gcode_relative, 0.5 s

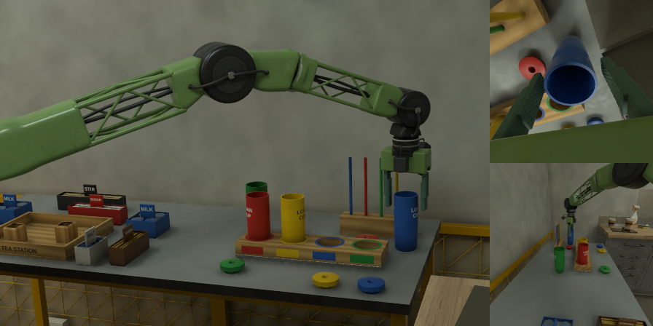R 1170 -62 114, 0 0 -100, 62 -79 0, 78. Base. Camera 192 -1573 675, 34 91 -24, 93 -36 -5

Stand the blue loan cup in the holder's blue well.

G91 G1 X-0.2 Y0.0 Z-0.6 A0.0 B0.0 C0.0 S51.2
